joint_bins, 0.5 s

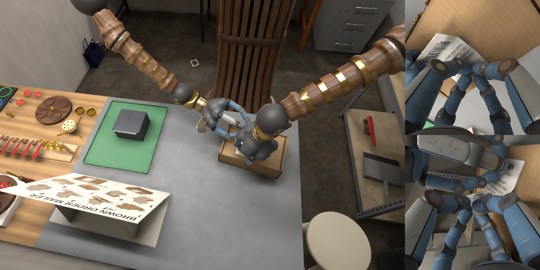R joints 43 83 -140 107 -109 -30 26, 594 13 135, 27 93 -24, -58 -4 -81, 14, tips 0 -18 177, 13 0 174, 3 16 179, -12 -1 178. L joints 20 93 -121 87 106 -59 -40, 673 37 101, -14 -7 -99, 15 98 -9, 11, tips 0 15 178, 15 0 179, 0 -16 179, -16 0 179. Torso joints 413. Base. Camera 1058 -45 862, -49 -12 -86, -18 98 -4

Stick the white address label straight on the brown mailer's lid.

127 128 128 127 128 127 130 18 128 128 128 128 128 128 128 128 128 128 128 128 127 123 127 124 126 129 127 17 128 130 129 128 128 128 128 128 128 127 128 129 128 128 128 128
